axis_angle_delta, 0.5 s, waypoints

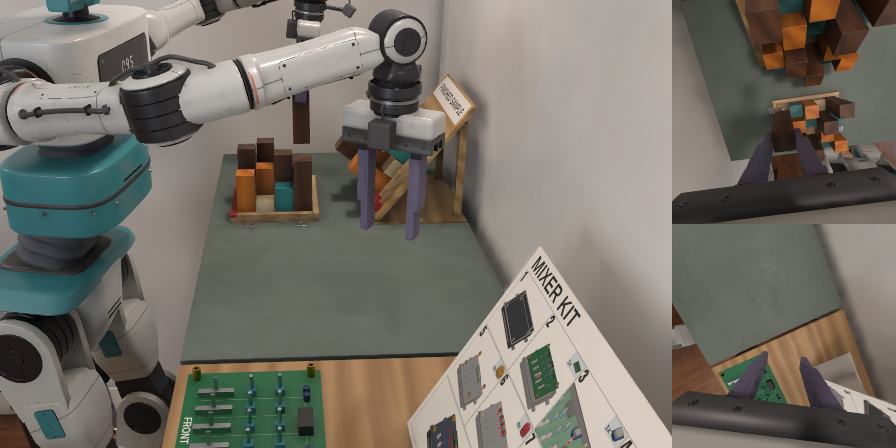R 606 -234 229, 0 0 -100, 93 -36 0, 58. L 358 440 226, -12 -2 -99, 20 -98 0, 37. Camera 663 -1207 675, -12 90 -42, 99 14 1

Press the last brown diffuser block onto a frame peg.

right position: 0.0 0.0 0.0
left position: 0.0 0.0 -7.4; rotation: -0.43 0.34 0.84 0.1; gripper: 0.0
